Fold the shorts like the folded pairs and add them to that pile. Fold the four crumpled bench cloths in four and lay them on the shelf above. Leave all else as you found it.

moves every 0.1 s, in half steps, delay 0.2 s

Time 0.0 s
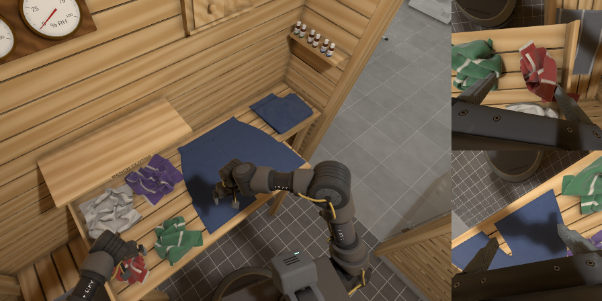C558 R508741349500600500406500466110e570651322 L412757294500600500406500466110e408672234

hold
R507498505501510502500
R516496514502524504500
R525494519503536505500
R527492522503540505500
R527492522503540505500
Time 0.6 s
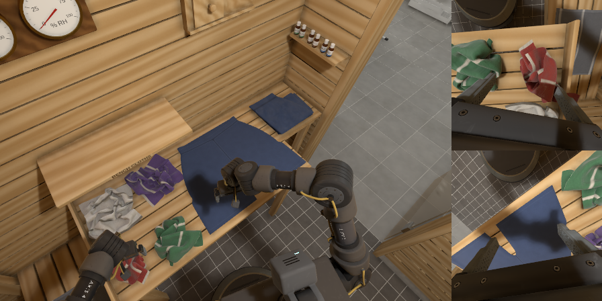C558 R510741350499600501403499476110e572651323 L412757294500600500406500466110e408672234

R527492522505540506500e537500524
R527494522505540506500e539506532
R527494522503540505500e539510537
R527494522503538505500e535508529
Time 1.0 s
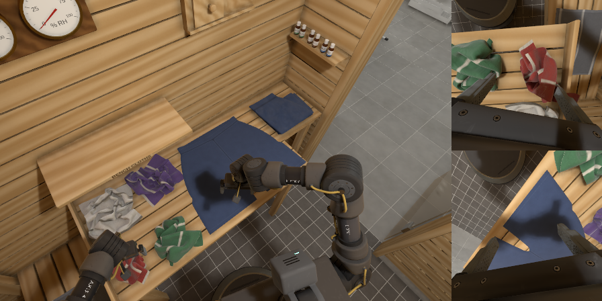C558 R515739355495600504400495504110e579650326 L412757294500600500406500466110e408672234

R527494522504538504500
R527494522504540504500
R526492521503540505500
R527492522504540507500
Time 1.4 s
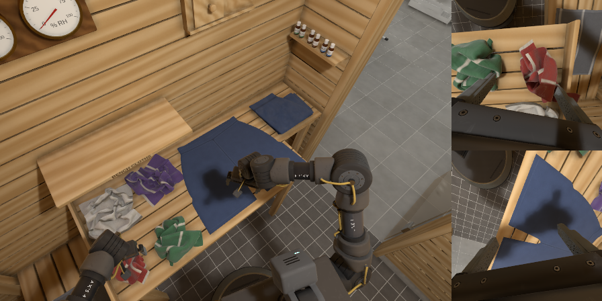C558 R521738359493599508405491530110e586651332 L412757294500600500406500466110e408672234

R530494523504540507500
R529494521504540504500
R529494521504540504500
R527494522504538504500
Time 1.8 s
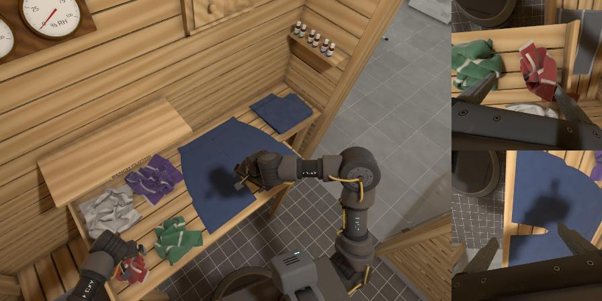C558 R526737364492599512417486555110e592651334 L412757294500600500406500466110e408672234

R528494524503540505500
R530494523503540505500
R530494523504540507500
R529494521505538506500e522508513
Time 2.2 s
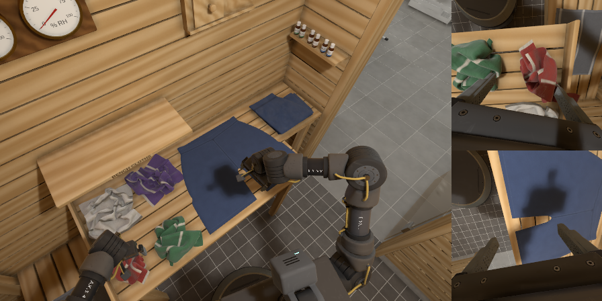C558 R531736368492598517436482575110e596651335 L412757294500600500406500466110e408672234

R529494521504540504500e520510517
R529496521503540505500
R527494522503540505500
R529494521504538504500
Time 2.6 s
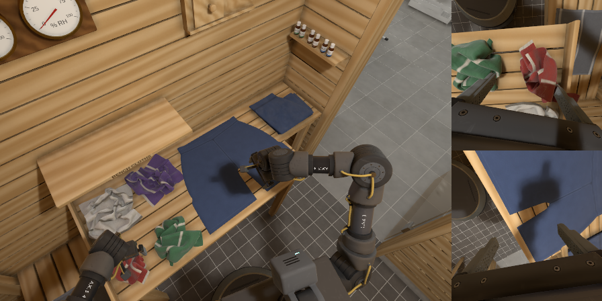C558 R537735372494597522459478589110e601653337 L412757294500600500406500466110e408672234

R529494521504540504500
R529494521504538509500
R525494523507536514500
R526494525509536518500
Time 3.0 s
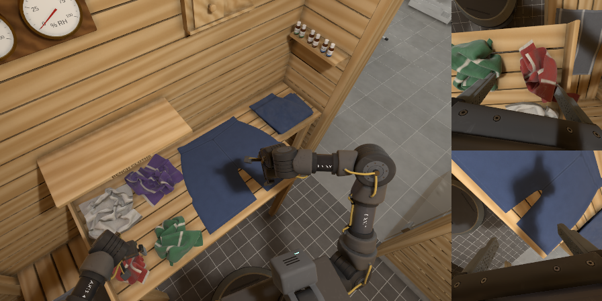C558 R543734377496597525486474596110e604653338 L412757294500600500406500466110e408672234

R528494524509534518500
R527494522509534518500
R525494523509534518500
R525494523509534518500e533502499
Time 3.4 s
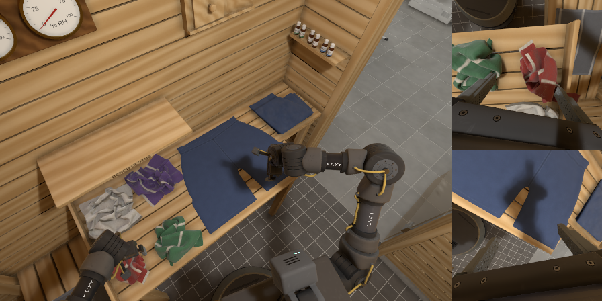C558 R548733381492594532512469594110e611654340 L412757294500600500406500466110e408672234

R528494524509534518500e532502497
R527494522509534518500e530504498
R527494522510534520500e530506501
R525494523510536520500
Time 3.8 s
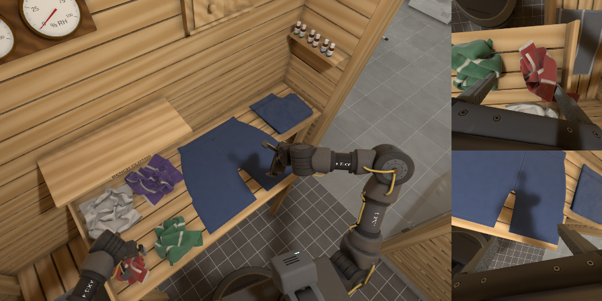C558 R553731386489591540538466586110e618655340 L412757294500600500406500466110e408672234

R528494524509536518500
R528494524509534518500
R528494524509534518500
R530494523509534518500
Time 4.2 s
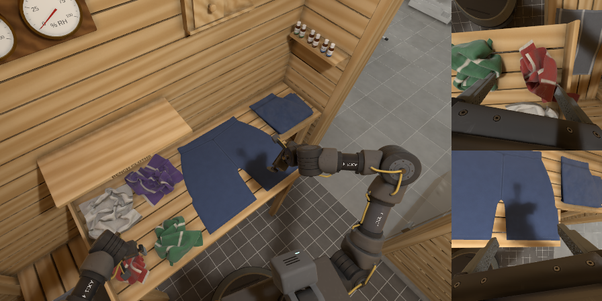C558 R558730391489587548562468572110e623656340 L412757294500600500406500466110e408672234

R530494523509534518500
R530494523509536518500
R528494524509536518500
R530494523509534518500e507500496
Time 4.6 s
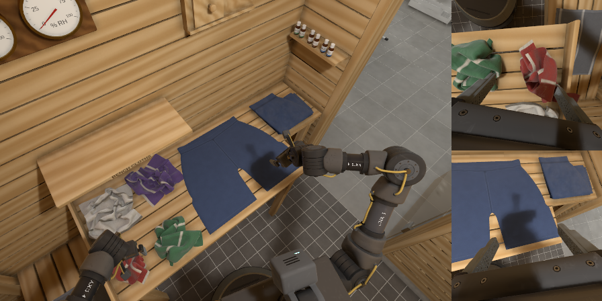C558 R564729395491582556580473553110e628658340 L412757294500600500406500466110e408672234

R529496521509534518500e507500496
R529494521509534518500e505500497
R530494523509534518500e503502501
R530494523509536518500
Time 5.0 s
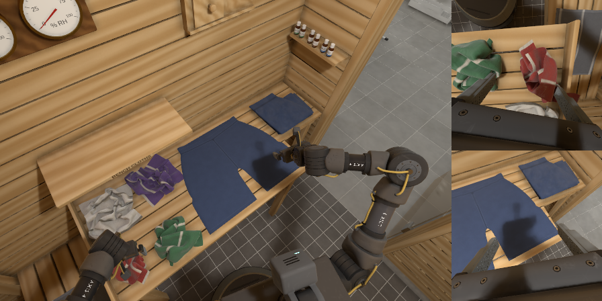C558 R570728400495578563593481531110e629658340 L412757294500600500406500466110e408672234

R530496523510536520500
R530496523510534520500
R531496522509534518500
R524496517506526513500
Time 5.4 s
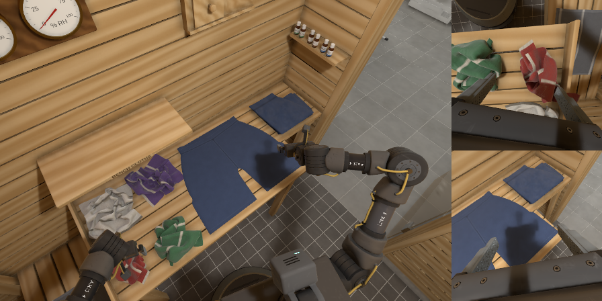C558 R576727404501573568600493506110e630658340 L412757294500600500406500466110e408672234

R513498507504514504500
R503498501503504501500
hold
hold
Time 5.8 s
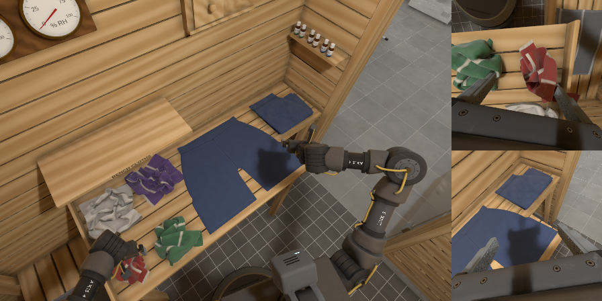C558 R580727407506571570600500491110e630659341 L412757294500600500406500466110e408672234

L502498499
R500492500e498490496 L500492500e500492500
R500478500e498476496 L500478500e500480500
R499464498e499462498 L500464500e500464500
R501452497e500456500 L502452499e502454499
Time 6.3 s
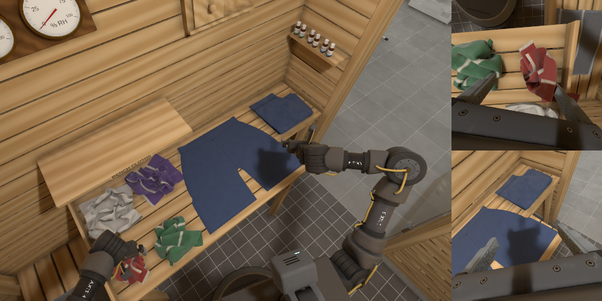C558 R580726407506571571600500491110e630658341 L412757294500600500406500466110e408671234

R502442499e503450496 L500442500e505446497
R501446502e501452497 L500444500e504450498
R500452500e499454498 L500452500e500454500
R500458500e498456501 L500458500e500456500
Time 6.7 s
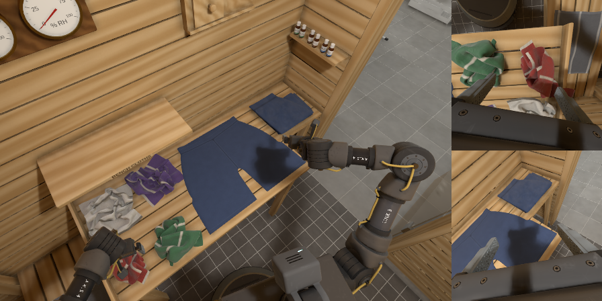C558 R580717407506570571600500491110e630650340 L412748294500600500406500466110e409663233

R500456500e500454500 L500456500e500454500
R500454500e500454500 L500452500e500454500
R500454500e500454500 L502452499e500454500
R500454500e500456500 L502454499e500454500
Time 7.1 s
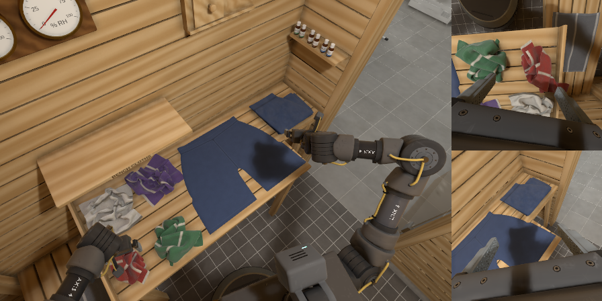C558 R580708407506571571600500491110e630641340 L412739294500600500406500466110e409654233

R500456500e500456500 L500458500e500456500
R500458500e500456500 L500458500e500458500
R500460500e501458502 L500460500e498458501
R500464500e500458504 L500464500e496460502
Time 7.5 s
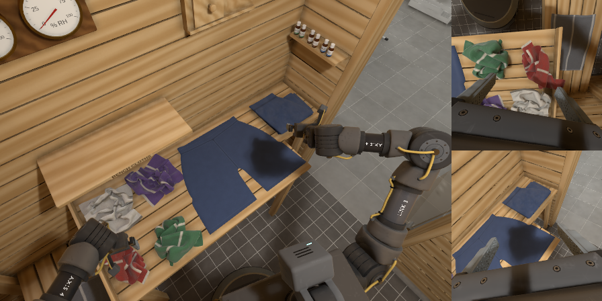C558 R580699407506571571600500491110e630632340 L413729294500600500406500466110e409645233

R502476499e498468505 L500476500e495470503
hold
hold
hold
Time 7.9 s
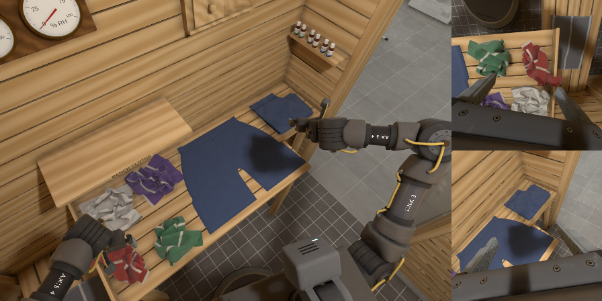C558 R580692407506571571600500491110e630624341 L412722294500600500406500466110e408637234

L500498500
hold
hold
L499500498
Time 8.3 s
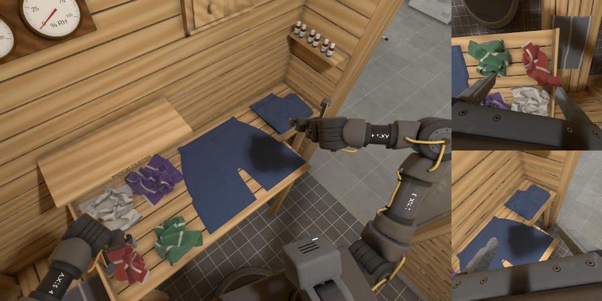C558 R580692407506571571600500491110e630624341 L412722294500600500406500466110e408637234

L498500496
L496502493502502499500
L492504488504504496500
L489506483506506495500e493514468
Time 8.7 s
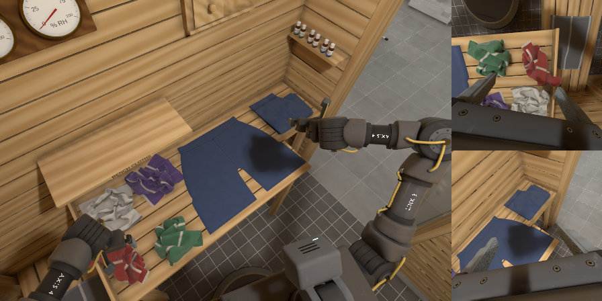C558 R580692407506571571600500491110e630624341 L412722294500600500406500466110e408637233

L487508479506508495500e495514462
L488512477508508494500e492522457
R500500500 L490518476509510491500e487532451
L492522475511514490500e485540447
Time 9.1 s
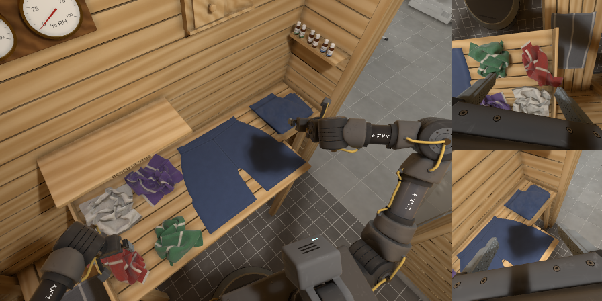C558 R580692407506571571600500491110e630624341 L410724291503600503405504470110e406640228

L495528473512518487500e484546445
L499534476515520486500e484556445
L506540481518524487500e483564448
L514546488520528486500e480572452
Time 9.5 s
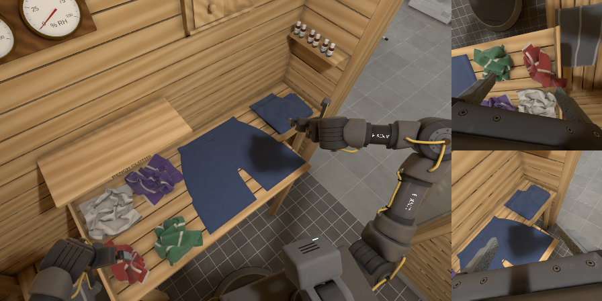C558 R580692407506571571600500491110e630624341 L409728286511599510403513479110e403647217

L525548496521532485500e479580459
L534552505523536484500e478586471
L544552516526540485500e478592482
L553552525529544486500e479596497
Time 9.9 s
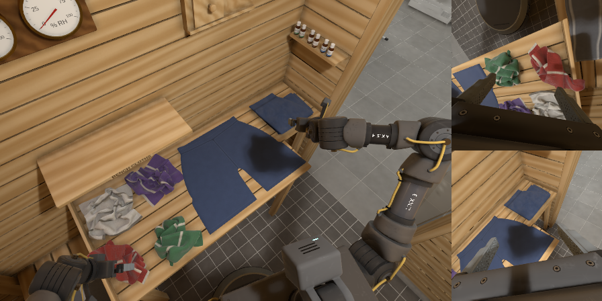C558 R580692407506571571600500491110e630624341 L411737283524595520403524500110e400661208

L564550535531548487500e479600511
L573544544532552488500e477596525
L583538550536558491500e478588540
L590532554537560493500e480582555
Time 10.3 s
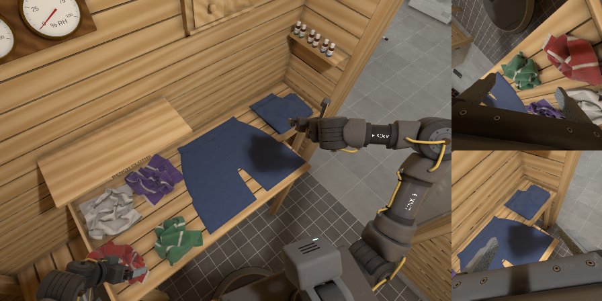C558 R579692407506571571600500491110e630624341 L421747288541587528411531533110e395680206

L595524555538564495500e480574568
L597516554538564496500e482558581
L597508554540566500500e487540589
L598504547540568504500e489528599
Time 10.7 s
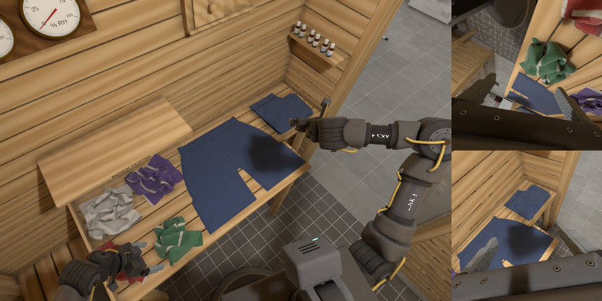C558 R580692407506571571600500491110e630624341 L439754298557577527435522573110e391697216

L594500540539568507500e494516604
L588498532538568510500e498500604
L578498526537568511500e503486604
L570498519535566512500e506476602
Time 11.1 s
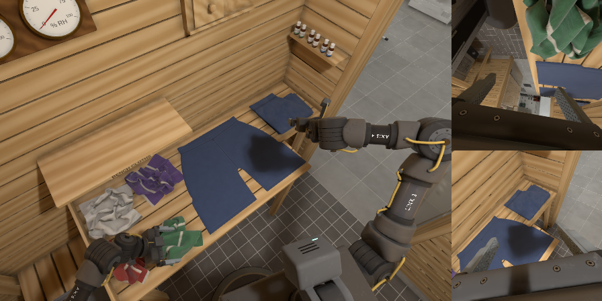C558 R579692407506571571600500491110e630624341 L458755307567572518476498597110e389704236

L560498512532564515500e510464600
L549498509529562517500e520452593
L536498504527558518500e517444583
L525500501525554519500e525438572
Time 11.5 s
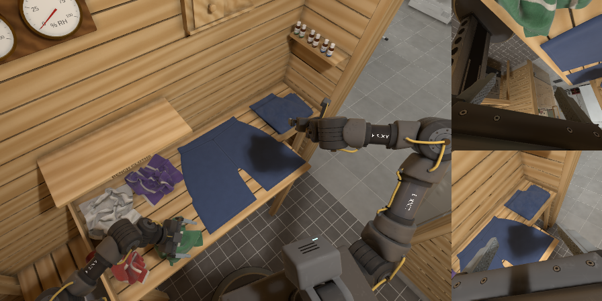C558 R579692407506570571600500491110e630624341 L472755311566575505522474594110e391699256

L515500499523550520500e525434563
L506502499519548520500e524434557
L499500498516542519500e526436547
L493500499513538518500e527444540
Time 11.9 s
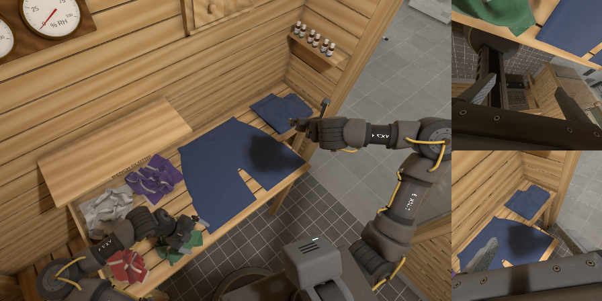C558 R580692407506571571600500491110e630624341 L478755312556583495558464573110e395688271

L490498498513534516500e524442530
L488500499509528513500e524450526
L488498499506522513500e521456521
L488498499505518511500e516466514
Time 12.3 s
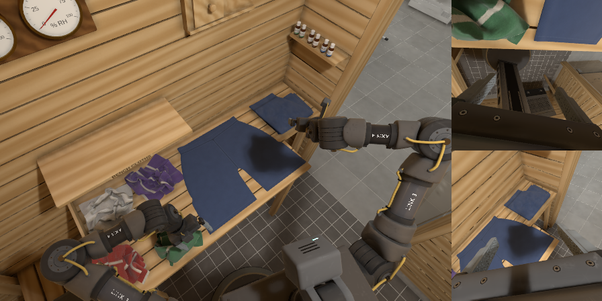C558 R580692407506571571600500491110e630624341 L477755312544589490580466550110e400676279

L490498498504514509500e514474511
L493498499503510505500e510482506
hold
L498500501501502502500
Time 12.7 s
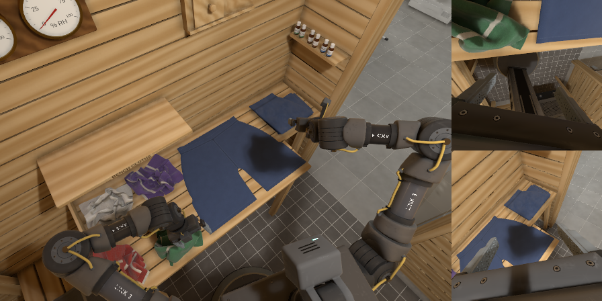C558 R580692407506571571600500491110e630624341 L475755312536593489588471538110e404669282

hold
hold
hold
R488512486496486497500
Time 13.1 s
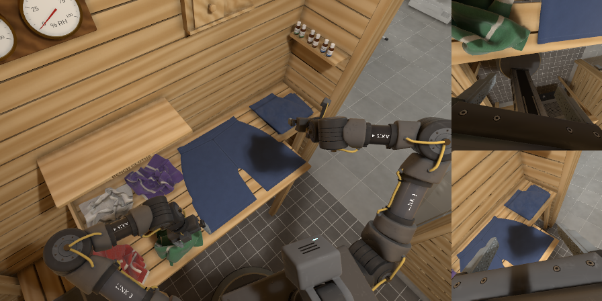C558 R580692407506571571600500491110e630624341 L474755312534593489589472535110e405667283

R474524471492474493500
R468532462489466492500
R468534462489466492500
R468534462489466492500
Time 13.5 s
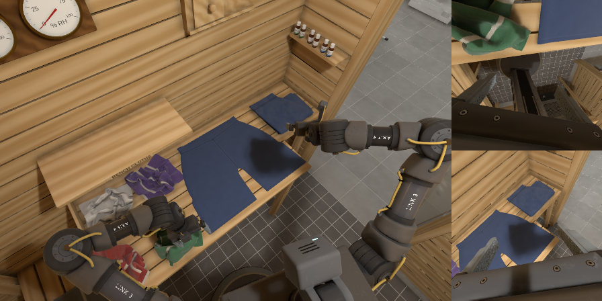C558 R576695404501573569600497502110e631624341 L474755312534593489589472535110e405667283

R465534462489466492500
R467532461489466492500
R469532460489466492500e506508508
R470532462489466492500e504508507
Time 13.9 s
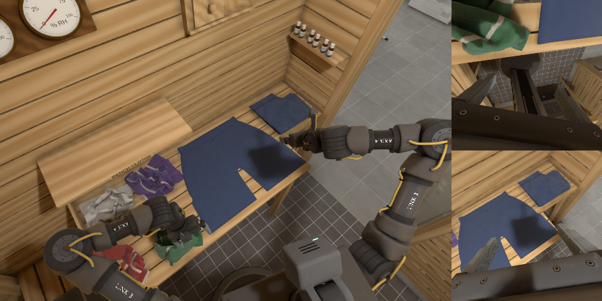C558 R570701396489578562596492526110e633627343 L474755312534593489589472535110e405667283

R470534462491466491500
R470534462489466492500
R469532460489466492500
R470532462489466492500
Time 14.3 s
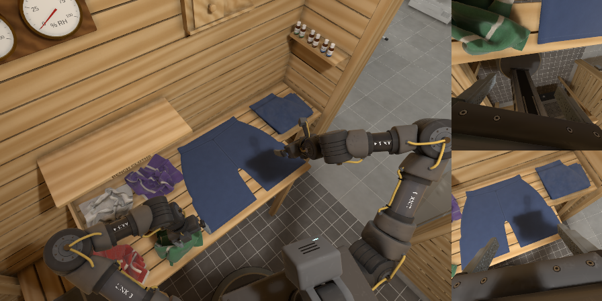C558 R563708388481582553587489548110e634629345 L474755312534593489589472535110e405667283

R470532462489466492500
R469532460489466492500
R469532460490466494500
R470532459489466492500
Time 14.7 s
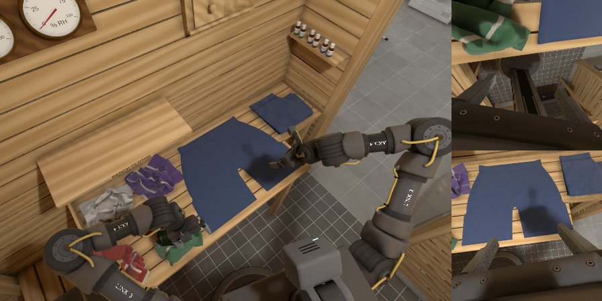C558 R557714381474587542573489568110e633632348 L474755312534593489589472535110e405667283

R471532461489466492500e480508514
R470532459489466492500
R471532461491466491500
R472532458491466491500
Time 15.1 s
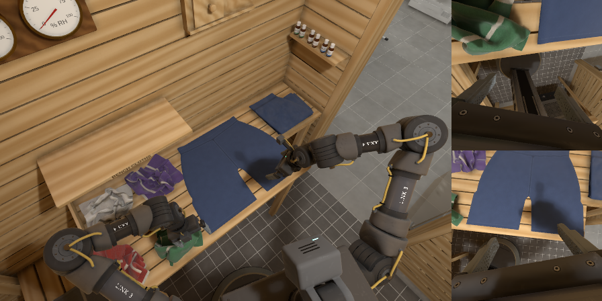C558 R551721373471591529554491583110e630634351 L474755312534593489589472535110e405667283

R473532460489466492500
R473532460489466492500
R473532460489466492500
R473530460489466492500
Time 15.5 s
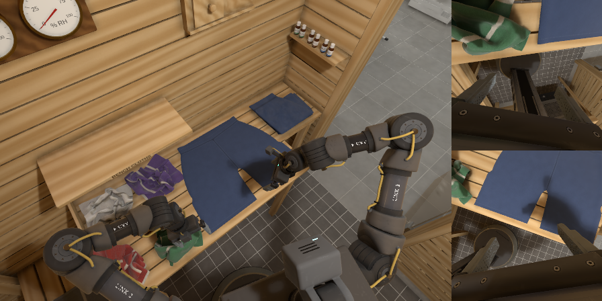C558 R546727365471594516533494594110e624636355 L474755312534593489589472535110e405667283

R474528462490468494500
R483520475494480496500
R493508490497492499500
hold
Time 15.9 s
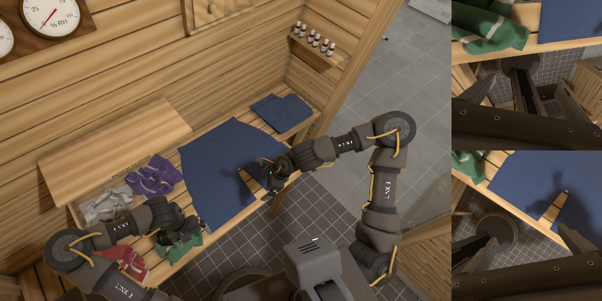C558 R540733357474596503511500599110e616640359 L474755312534593489589472535110e405667283

hold
hold
B500500498
B500500490
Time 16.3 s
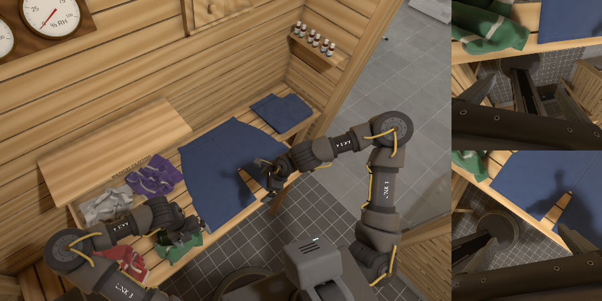C558 R540734357474597502509500600110e615641359 L474755312534593489589472535110e405667283

B500500479
B500500467
R504500500 B500500457
R504500500 B500500448
